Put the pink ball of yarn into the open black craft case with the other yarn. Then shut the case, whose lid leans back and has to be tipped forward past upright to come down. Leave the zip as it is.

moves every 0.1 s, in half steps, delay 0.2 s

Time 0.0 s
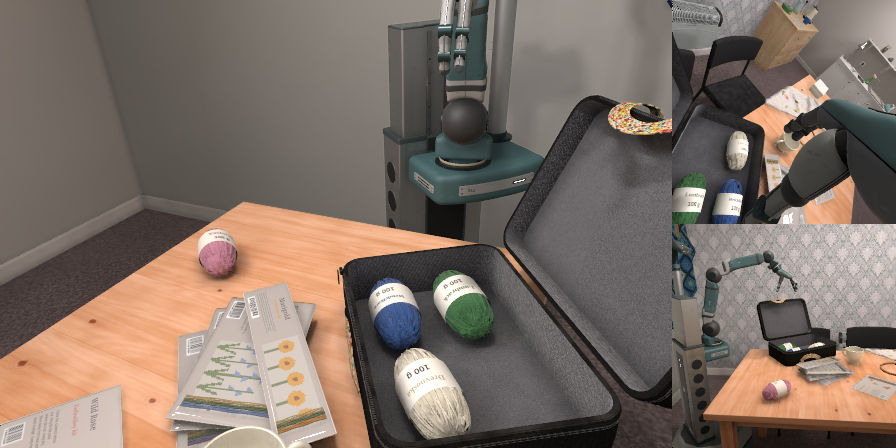C527 R539527424501600500470500405096t515488623i521606624m504606625e568502534

hold
R488506507500502500500
R468518516500508500500
R448530529500512500500
R431540536500516500500
R419548543502520501500
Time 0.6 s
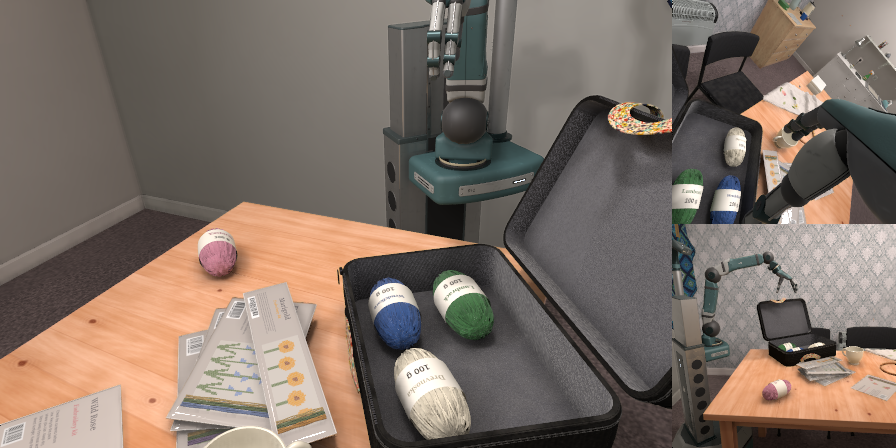C527 R535529426501600500466500406096t515488623i521606624m504606625e568501535

R412552545502520501500
R407554548501522502500
R406552550501522502500
R406552550502522501500
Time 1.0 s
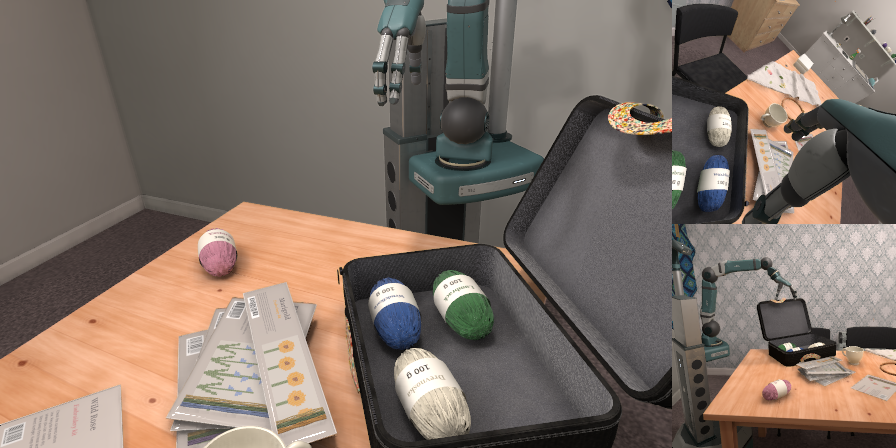C527 R519539435501600501454501411096t515488623i521606624m504606625e569501539

R406552550502522501500
R404554549501522502500
R404552551501522502500
R406552550501520502500
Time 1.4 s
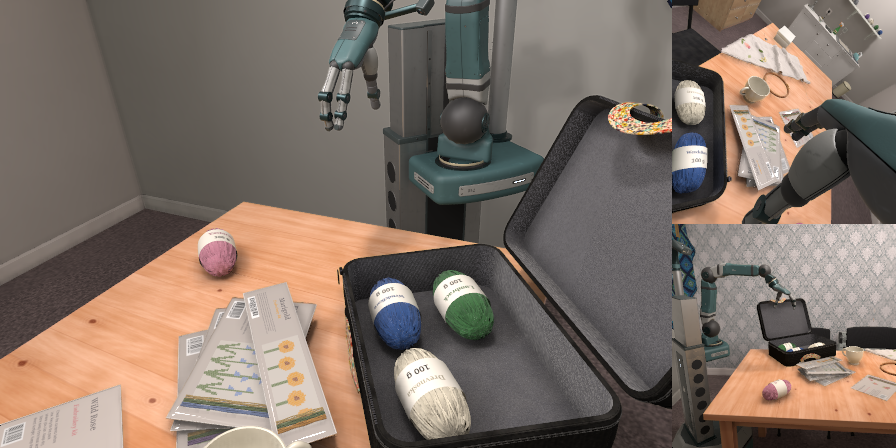C527 R501550444501600501440501420096t515488623i521606624m504606625e568501540

R406554550502520501500
R406554550502520501500
R406554552502520501500
R406554552501520502500
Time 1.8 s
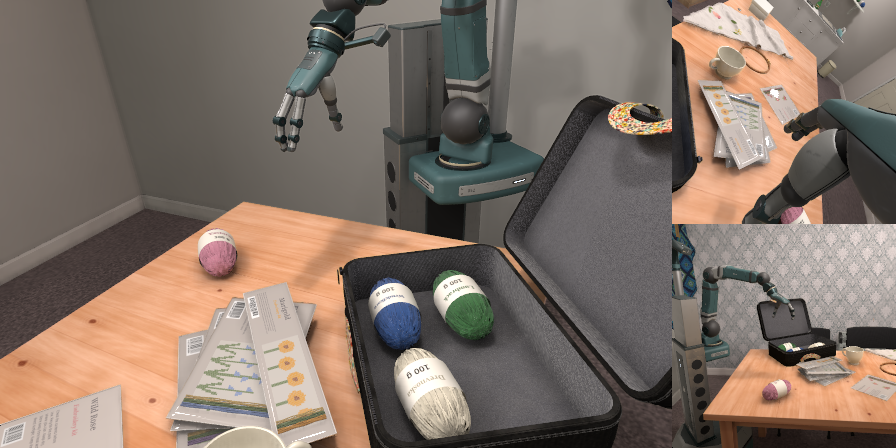C527 R483561454500600502429502429096t515488623i521606624m504606625e565501538

R406554552501518502500
R406552550501518502500
R406552550502518501500
R408552550502516501500
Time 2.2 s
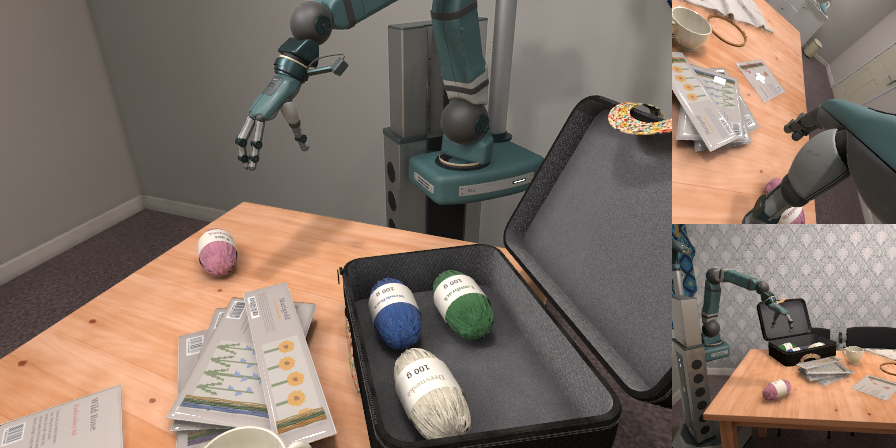C527 R464572464500600503420502440096t515488623i521606624m504606625e557503534

R408554550502516501500
R408554550501516502500
R408556550501514502500
R413560548501514502500
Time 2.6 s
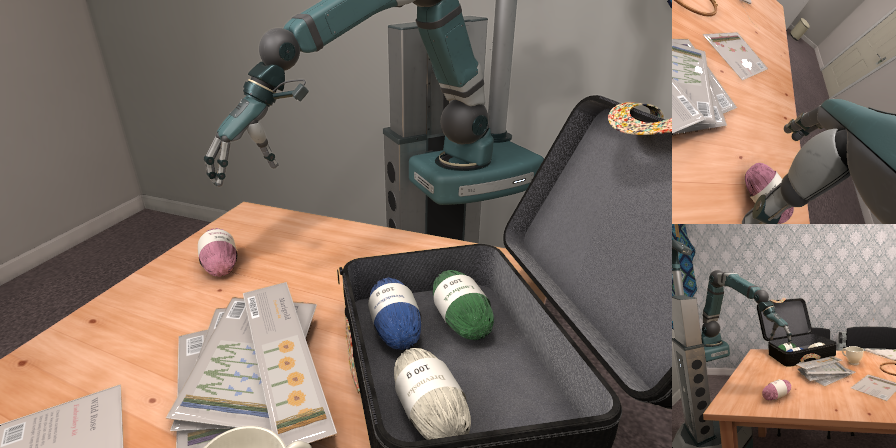C527 R446583474501600504414503450096t515488623i521606624m504606625e546506531

R420568545502512501500
R430572540500510500500
R444572534499508502500
R459562526499506502500
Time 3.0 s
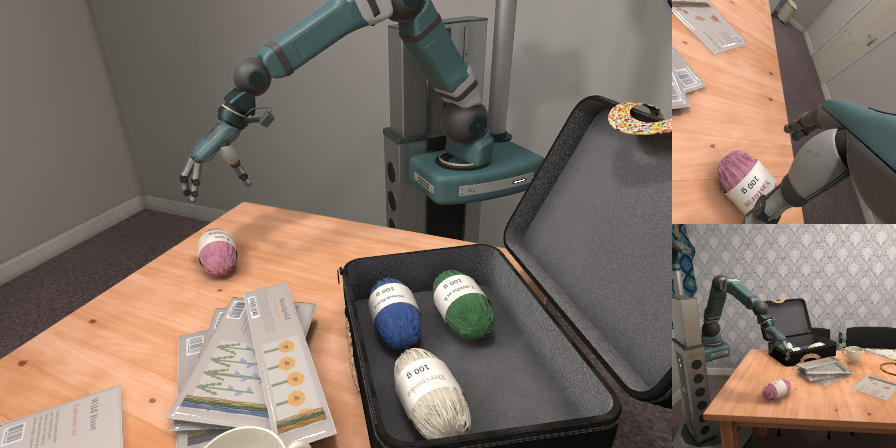C527 R429596483502600505409503458096t515488623i521606624m504606625e532512529

R469548520499504502500
R480530513
R492512506500502500500
hold
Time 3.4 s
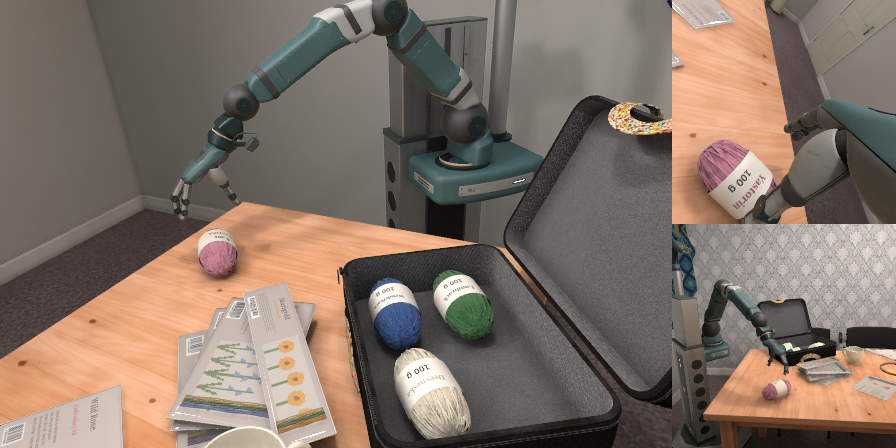C527 R421608488501600504408503462096t515488623i521606624m504606625e523518528

hold
R500504500t500501500i500499500m500499500
R500522500t500502500
R499546502t500509502i500494502m500495500
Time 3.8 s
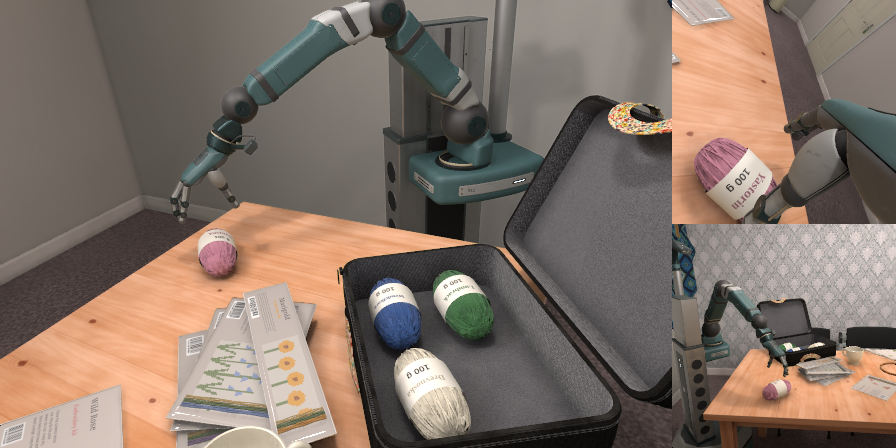C527 R421608489501600504407503462096t515488623i521606624m504606625e522519528

R499570502t500505501i500496501m500499500
R501584502t500501501i500498501m500497500
R502582501i500501500
R502570501i500504499
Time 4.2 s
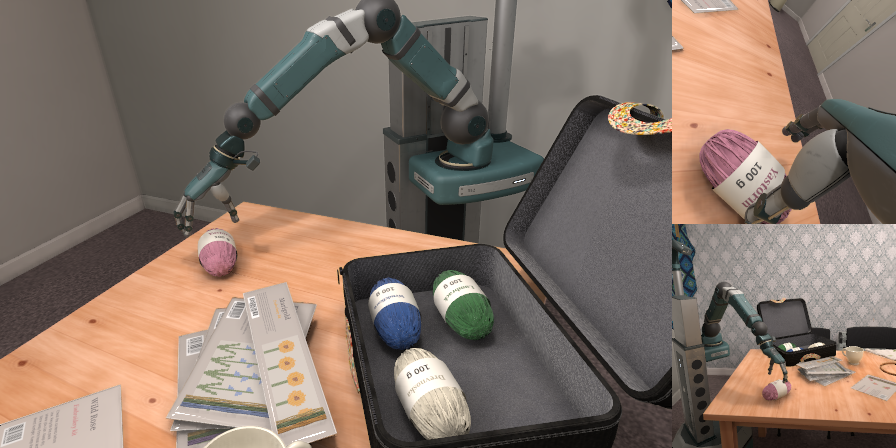C527 R421619489501600504407503462092t515494624i521600626m504603625e519522527

R502554501i500502499
R502538501
R502518501i500499500
hold
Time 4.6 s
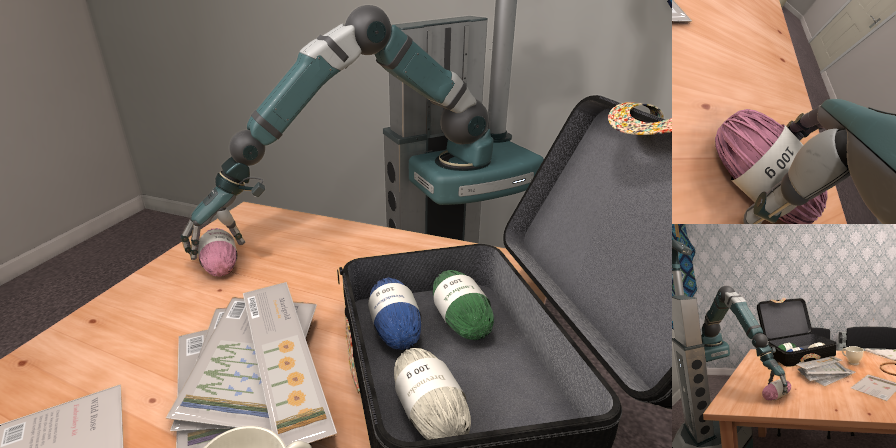C527 R421632489501600504407503462094t515492624i521602625m504602625e514527525

hold
hold
Rt500505500i500494500m500494500
R500500500t500511500i500488500m500488500
R500502500t500511500i500489500m500488500
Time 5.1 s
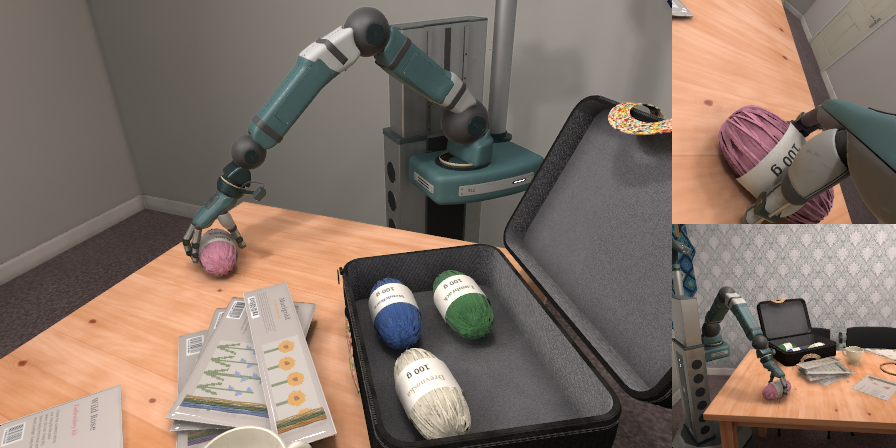C527 R421634489501600504407503462093t515493625i521600626m504601625e513528525

Rt500510500i500490500m500488500
Rt500511500i500489500m500488500
Rt500511500i500490500m500494500
Ri500496500m500495500
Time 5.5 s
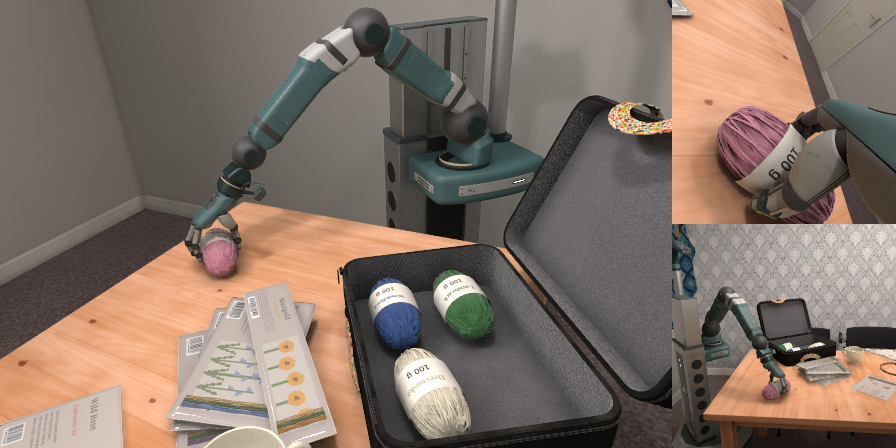C527 R421634489501600504407503462067t515505625i521587626m504587625e513528525

Rt500503500i500496500m500495500
Rt500503500
hold
hold
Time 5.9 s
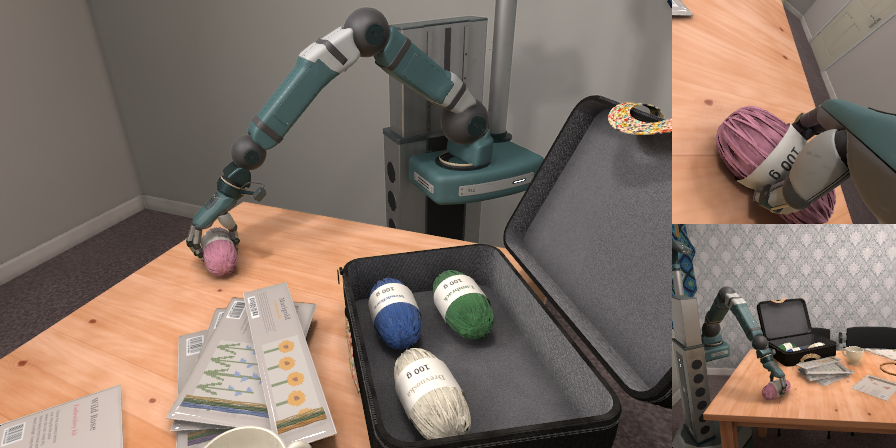C527 R421634489501600504407503462055t515511625i521581626m504581626e513528525

Rt500504500
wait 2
Ri500497499m500498499
Rt500507499i500494499m500496499
Rt500508499i500494499
Rt500508499i500495500m500496500
Ri500495500m500496500
R500500500t500504500i500496500
Rt500503500i500497500
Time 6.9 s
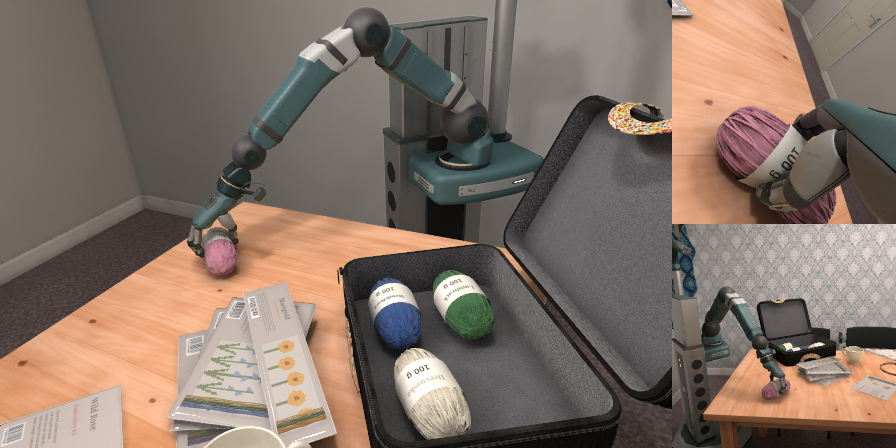C527 R421634489501600504407503462046t515516624i521576625m504577625e513528525

Rt500502500
Ri500498500
R500500500t500502500m500498500
hold
Rt500502500i500499500
Rt500502500
hold
R500496500t500502500
R500488500e500490500
R500480500e500480500
R500472500e498470499
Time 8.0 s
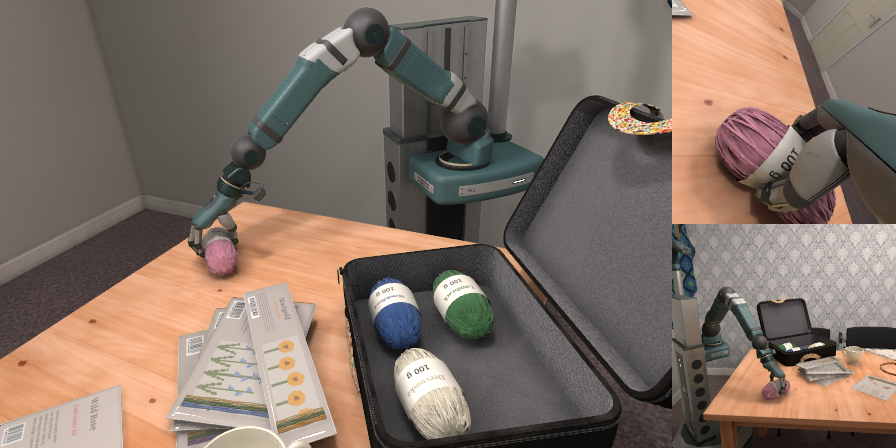C527 R421634489501600504407503462045t515515625i521575626m504575626e513528525

R500466500e500464500
R500456500e500458500
R500450500e502454501
R500444500e504450501
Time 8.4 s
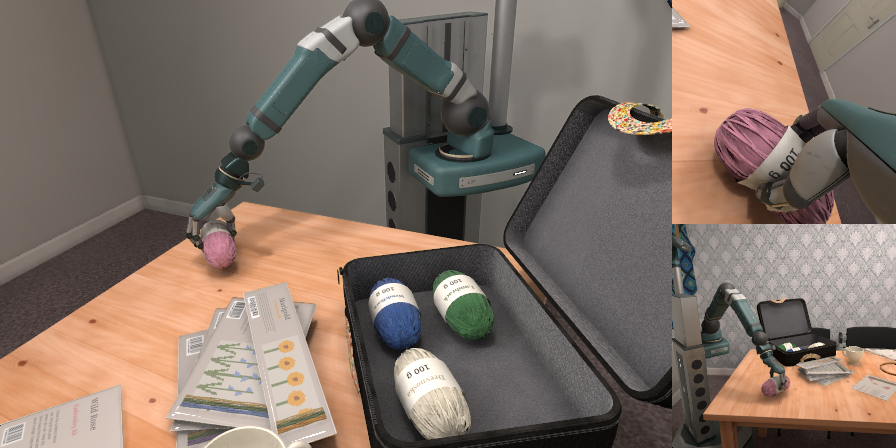C527 R421628489501600504407503462045t515514625i521575626m504575626e513523525

R500448500t500502500e504452501
R500454500e502454501
R500454500e500454500
R500454500e500454500
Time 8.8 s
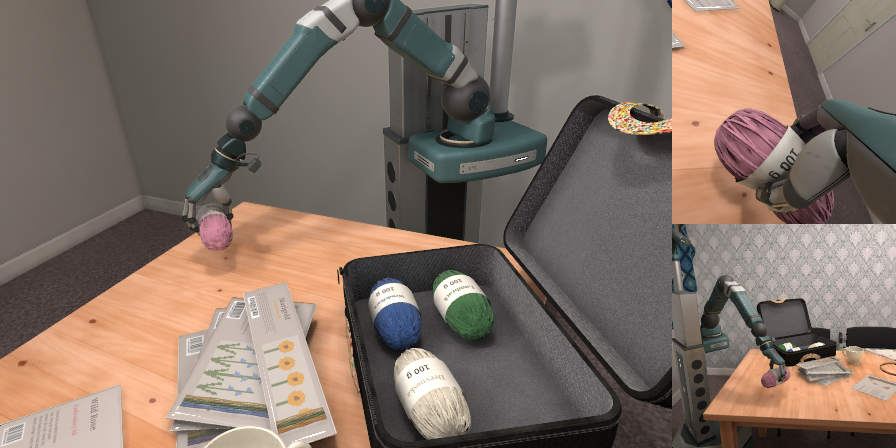C527 R421617489501600504407503462046t515514625i521575626m504575626e513513525

R500454500e500454500
R502454501e500454500
R500452500e502454501
R500456500e500456500
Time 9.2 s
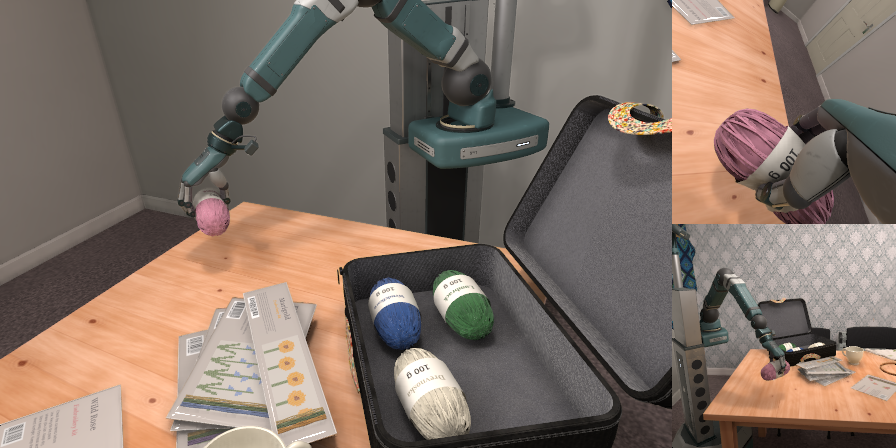C527 R421607489501600504407503462046t515514625i521575626m504575626e513504525

R500456500e500456500
R500456500e500456500
R500456500e500456500
R500454500e500454500
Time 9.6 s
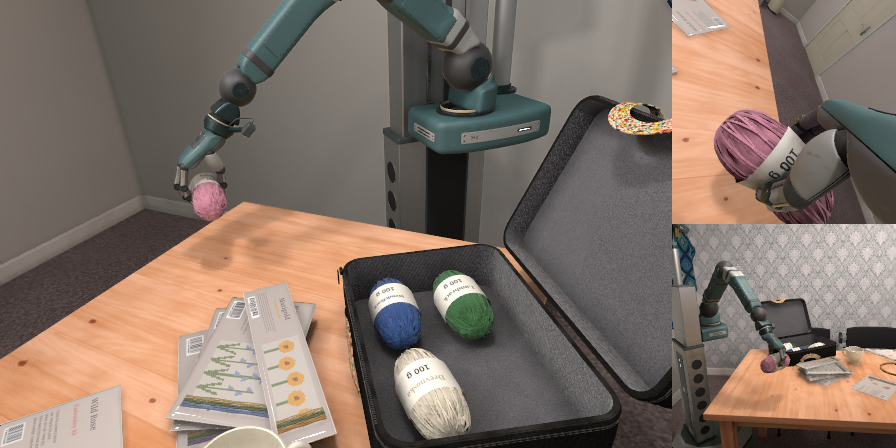C527 R421598489501600504407503462046t515514625i521575626m504575626e513494525

R500452500e502452501
R502454501e502454501
R502458501e500456500
R500456500e500456500
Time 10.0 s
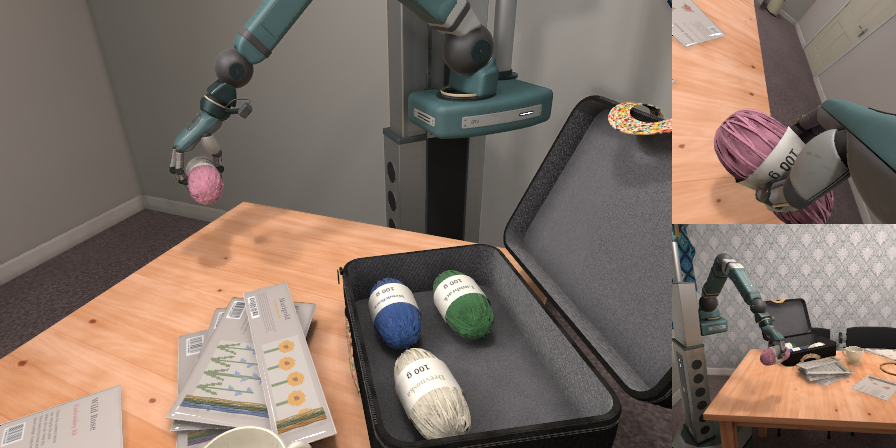C527 R421589489501600504407503462046t515514625i521575626m504575626e513485525

R500452500e500454500
R500452500e502454501
R500456500e500456500
R500458500e500458500
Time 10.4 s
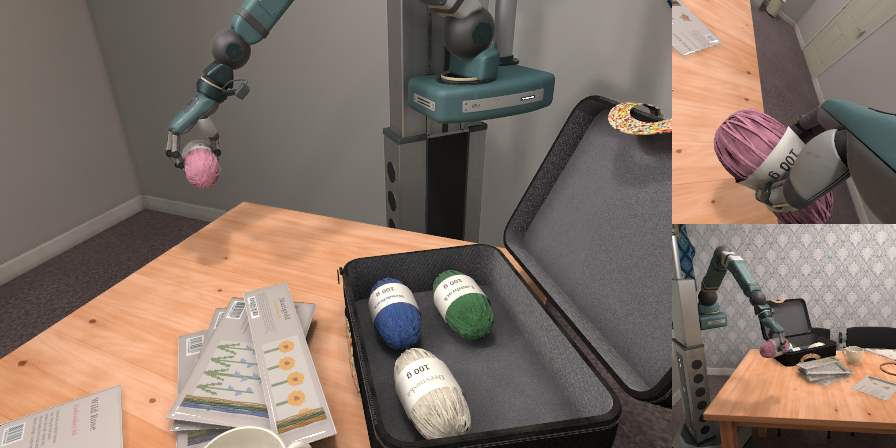C527 R421580489501600504407503462046t515514625i521575626m504575626e513476525

R500458500e500458500
R500456500e500458500
R500458500e500458500
R500458500e500458500
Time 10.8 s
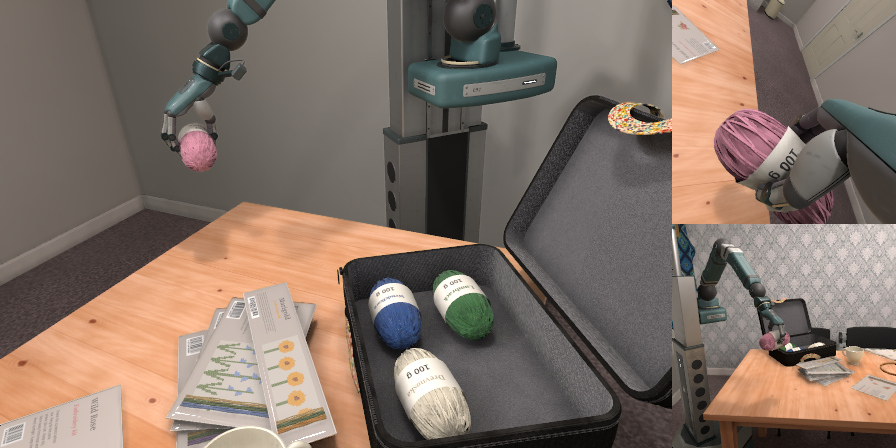C527 R421571489501600504407503462046t515514625i521575626m504575626e513467525

R500458500e500458500
R502456501e500456500
R502456501e500456500
R500456500e500456500
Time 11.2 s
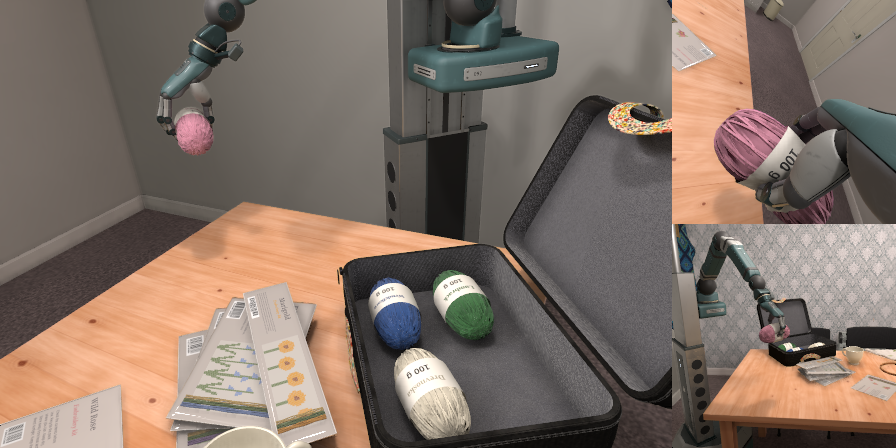C527 R421562489501600504407503462046t515514625i521575626m504575626e513458525

R500462500e498458499
R500468500e496462499
R500478500e496472499
R500486500
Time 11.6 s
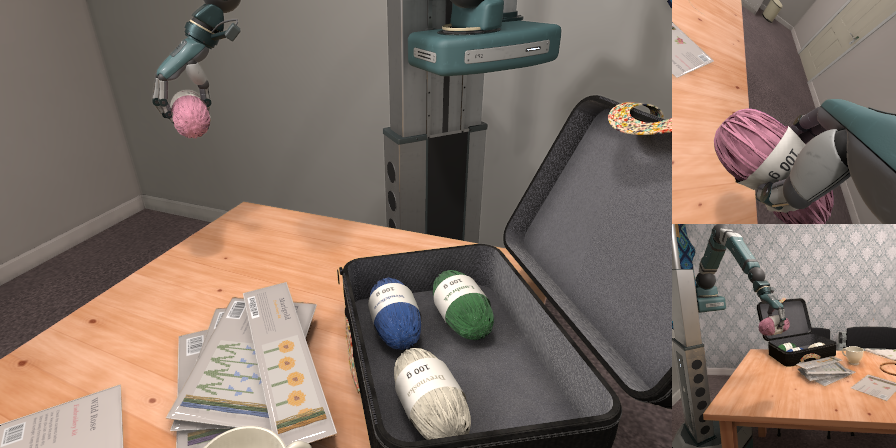C527 R421554489501600504407503462046t515514625i521575626m504574626e513449525

hold
hold
hold
hold
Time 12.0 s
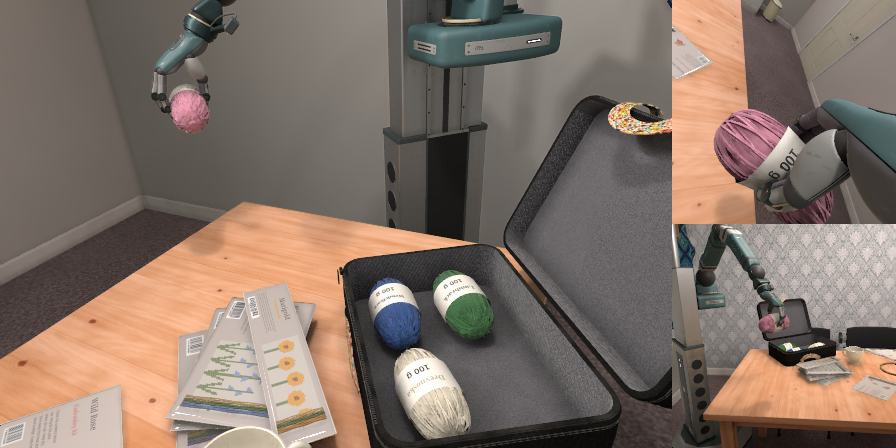C527 R421552489501600504407503462046t515514625i521575626m504574626e513446525

R502498499
R518504487499498498500
R538510471499496498500
R559518455497494495500
R571524442498492493500
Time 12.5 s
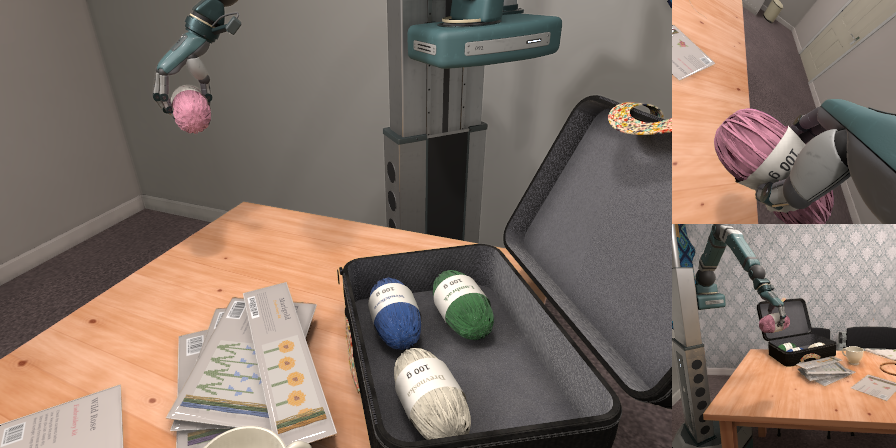C527 R423553487502600504408504462046t515514625i521575626m504574626e513446524

R582528434498490491500
R585528431498490491500
R587528430498488491500
R587528430498488491500
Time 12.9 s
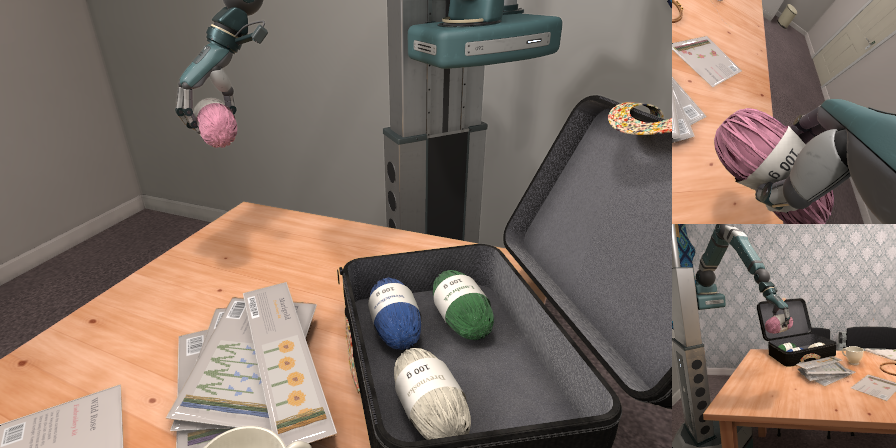C527 R438558476506600503410507456046t515514625i521575626m504574626e517444520

R587528430498488491500
R588530428500486492500
R588530428500486492500
R588528428500486492500
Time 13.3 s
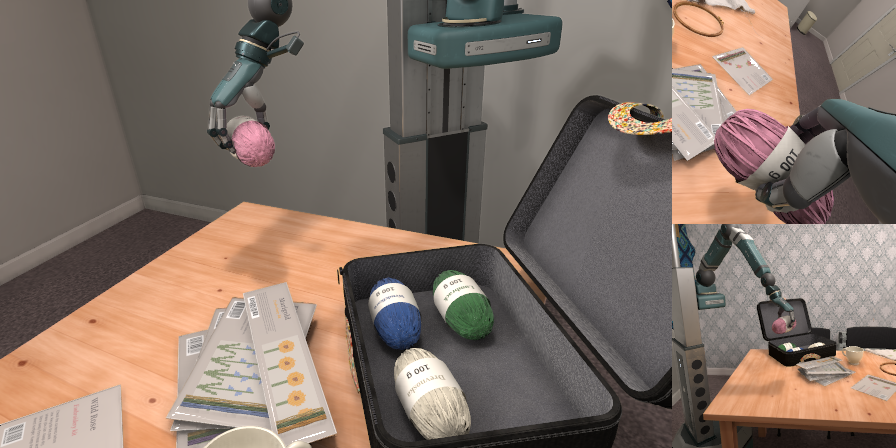C527 R455564462512599503415512449046t515514625i521575626m504574626e521444513

R588528428500488492500
R588528428500486492500
R588530428500486492500
R588528428502486492500
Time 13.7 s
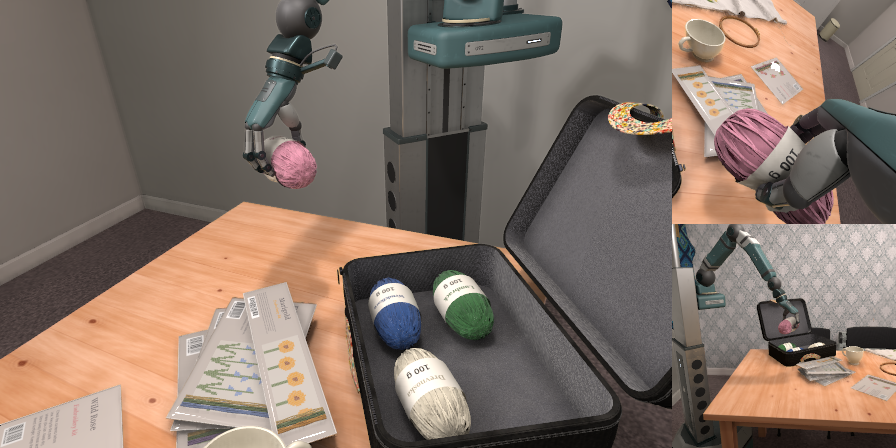C527 R473570447517598505421517441046t515514625i521575626m504574626e525445504

R590530428502486492500
R590528428502486494500
R590528428502486494500
R590528428502486492500
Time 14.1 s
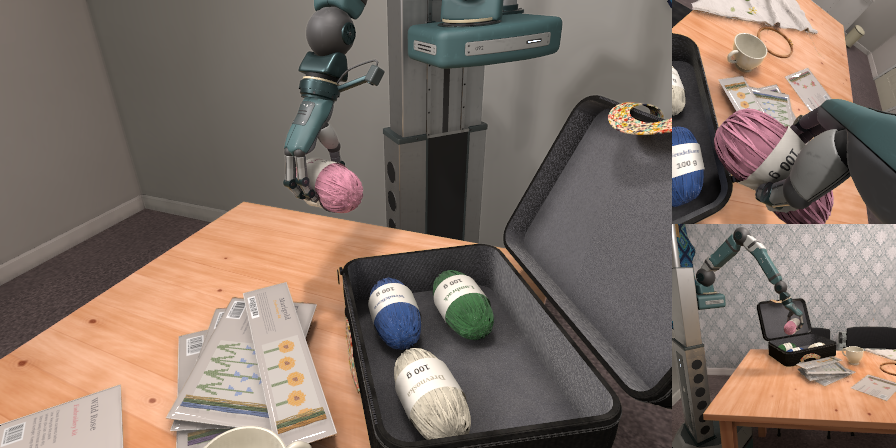C527 R490576433521597509429521433046t515514625i521575626m504574626e530449495

R590530428504486493500
R589530430504486493500
R587528430502488494500
R587528430502488494500
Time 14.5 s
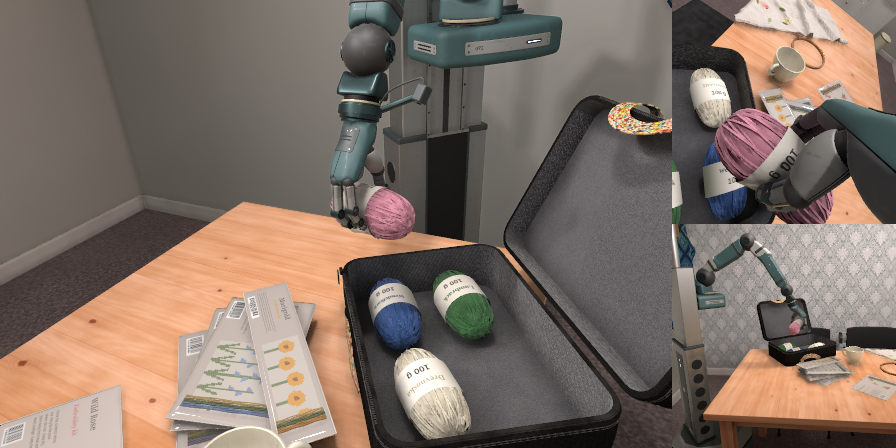C527 R508582418524596514437526427046t515514625i521575626m504574626e537455485

R589528430504488495500
R590530428504488495500
R589530430504490495500
R587530432504490495500
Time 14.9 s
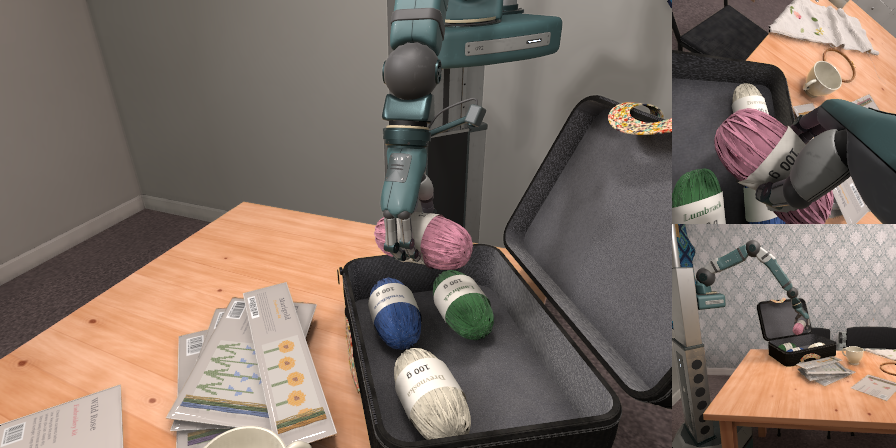C527 R525588404527595519445531423046t515514625i521575626m504574626e544464476

R587536432506492495500
R579548436505492497500
R565570448503494497500
R549588462501496498500
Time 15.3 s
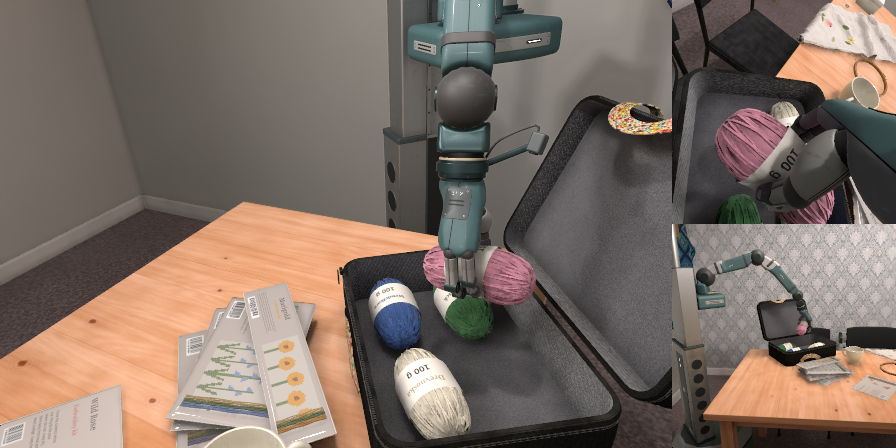C527 R543596390529593524451536421046t515514625i521575626m504574626e553476467

R526602481
R513606491
R502598499
R500582500
